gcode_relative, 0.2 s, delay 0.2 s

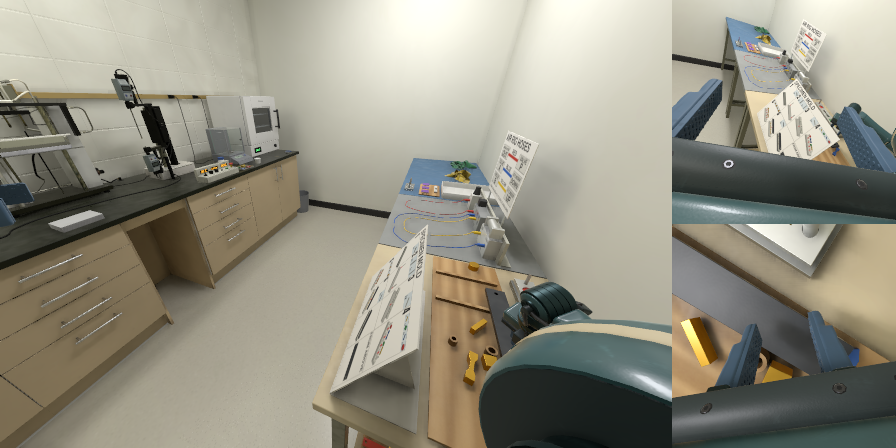R 182 -595 75, -3 -35 -94, -99 10 -1, 46. L 412 139 518, 34 -94 -7, -93 -35 13, 110. Base. Camera 110 -42 598, 78 -40 -49, -46 -89 0

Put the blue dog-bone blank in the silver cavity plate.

T1 G91 G1 X-13.4 Y37.0 Z-3.3 A3.5 B-0.5 C-3.4 S45.5
